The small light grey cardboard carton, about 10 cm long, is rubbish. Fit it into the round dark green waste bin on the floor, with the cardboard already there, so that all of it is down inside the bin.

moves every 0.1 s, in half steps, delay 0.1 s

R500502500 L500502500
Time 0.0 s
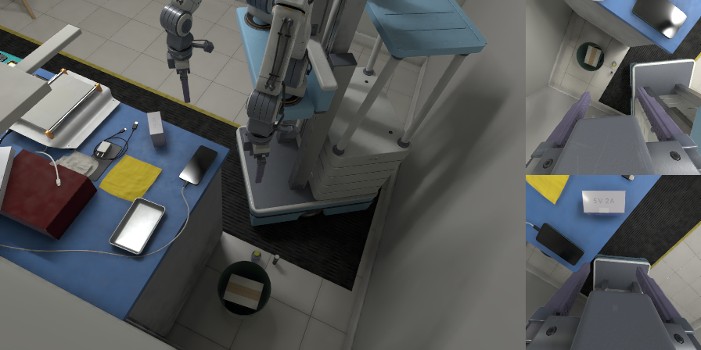C559 R455703447500600500481500598080e490600497 L511699374500600500481500598080e528588427

R497502519 L484504511500508500500
R490502550 L458508530500520500500
R482502585 L429514550500534500500
R476502613 L409516563500542500500
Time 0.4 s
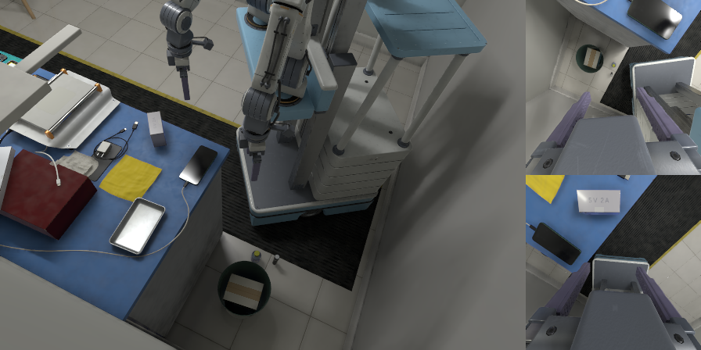C559 R454703451500600500481500598080e490599499 L507700377500600500487500599080e527588427

R475502631 L400518569500548500500
R475502638 L395516573500550500500
R474502635 L394518575502550501500
R476502629 L393518577502550501500
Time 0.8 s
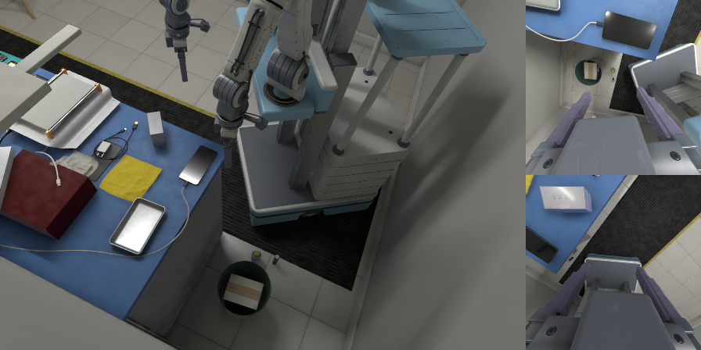C559 R450703472500600500481500598080e491594510 L491702388501600499514501599080e523588430

R479504612 L391518576502550501500
R483504591 L391518576502550501500
R489502562 L392518574502550501500
R493502533 L392518574502552501500
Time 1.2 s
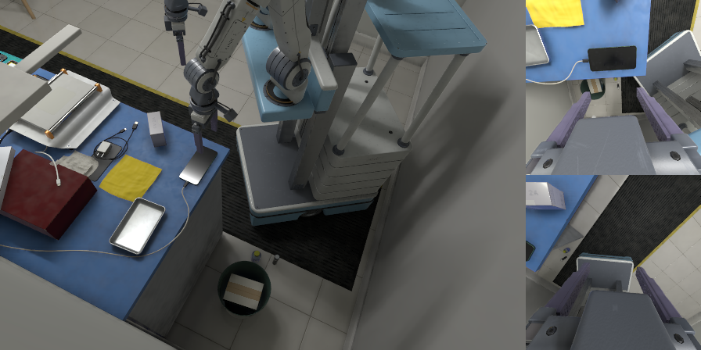C559 R446704490500600499481501598080e492591519 L473705401501600500542500591080e516589430

L392518574501552503500
L391520576501552503489
L391522576502550501500
L392526574502550501500
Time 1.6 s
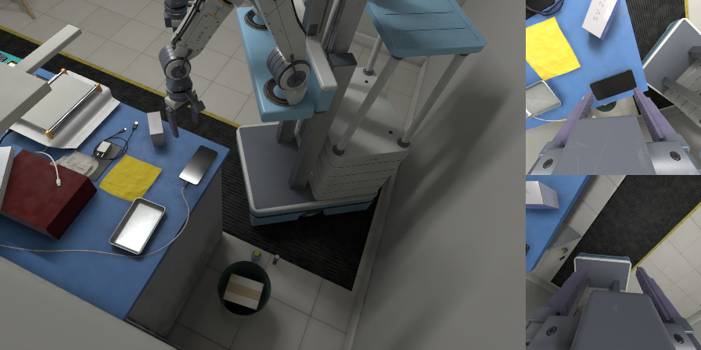C559 R446703493500600500481500598080e492590521 L456708413500600499566500575069e505592432

L395532573502550501500
L398540573502550501500
L404554567502550501500
L414566562502548501500
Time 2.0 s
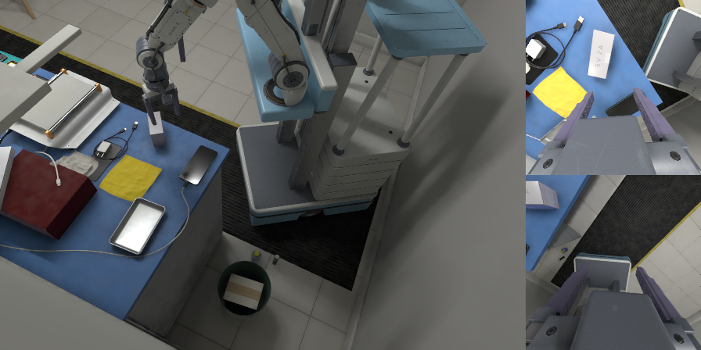C559 R446703493500600500481500598080e492590521 L438713425501600500585499553069e492598435

L434574546502544501500
L458572530501536503500
L476556516501524503500
L490534505
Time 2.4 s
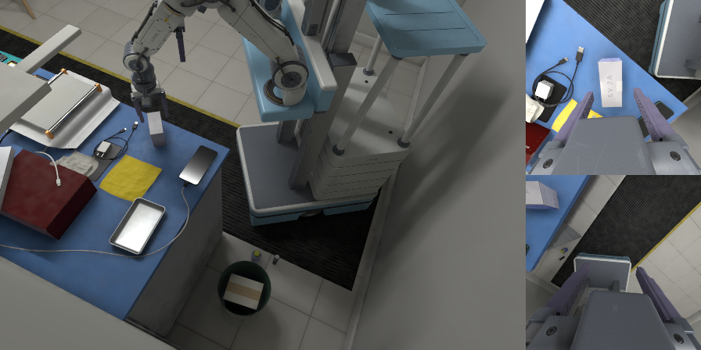C559 R446703493500600500481500598080e492590521 L428724433501600500595499531069e479607438

hold
L500506500500502500500
hold
hold
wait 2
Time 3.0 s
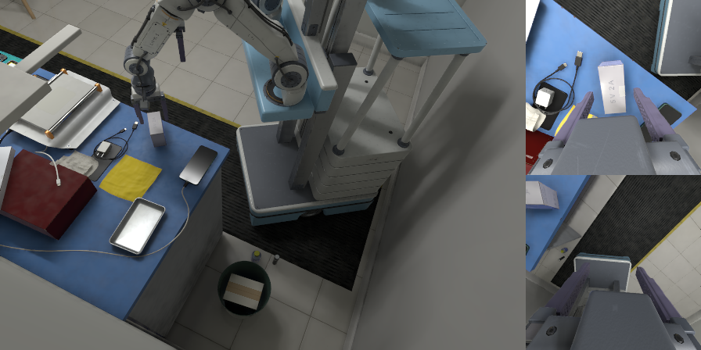C559 R446703493500600500481500598080e492590521 L427727433500600500596500527069e476609438

hold
R498504499 L499504497
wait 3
L500506500500500500497
R501502498 L500524500
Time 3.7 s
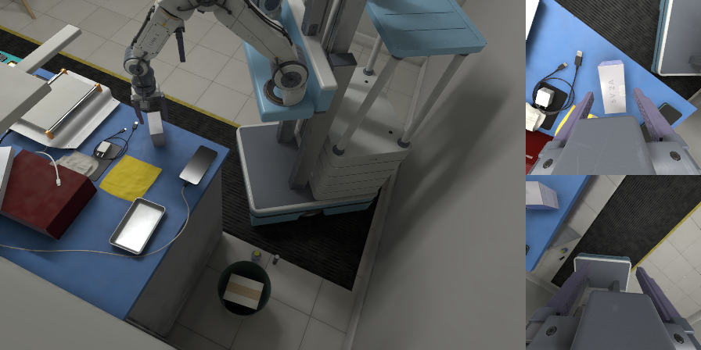C559 R445704493500600500481500598080e492591521 L427727433500600500596500527069e476609438

L500544500500500500497
L501556498
L503558499500500500497
L501550498
